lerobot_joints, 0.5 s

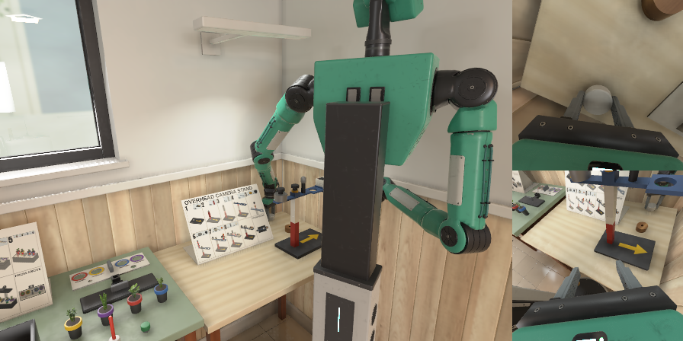R joints -11 7 -45 109 41 -72 114, 229 134 231, -20 74 -64, 97 26 1, 69. L joints 24 45 -46 36 -108 51 -112, 460 639 25, -1 0 -100, -100 3 1, 50. Torso joints 938. Base. Camera -973 -241 766, 80 54 -26, 56 -83 -3
{"right_j1.pos": -11.3, "right_j2.pos": 6.8, "right_j3.pos": -44.7, "right_j4.pos": 109.0, "right_j5.pos": 41.3, "right_j6.pos": -71.9, "right_j7.pos": 114.4, "right_grip.pos": 63, "left_j1.pos": 23.6, "left_j2.pos": 44.7, "left_j3.pos": -45.6, "left_j4.pos": 36.1, "left_j5.pos": -108.2, "left_j6.pos": 50.9, "left_j7.pos": -112.0, "left_grip.pos": 45, "t1.pos": 938.3, "forward.pos": 0.0, "left.pos": 0.0, "turn_left.pos": 0.0}

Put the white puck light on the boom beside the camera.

{"right_j1.pos": -11.3, "right_j2.pos": 6.8, "right_j3.pos": -44.7, "right_j4.pos": 109.0, "right_j5.pos": 41.3, "right_j6.pos": -71.8, "right_j7.pos": 114.3, "right_grip.pos": 63, "left_j1.pos": 18.7, "left_j2.pos": 53.9, "left_j3.pos": -46.2, "left_j4.pos": 58.3, "left_j5.pos": -112.0, "left_j6.pos": 54.8, "left_j7.pos": -93.8, "left_grip.pos": 36, "t1.pos": 938.5, "forward.pos": 0.0, "left.pos": 0.0, "turn_left.pos": 0.0}
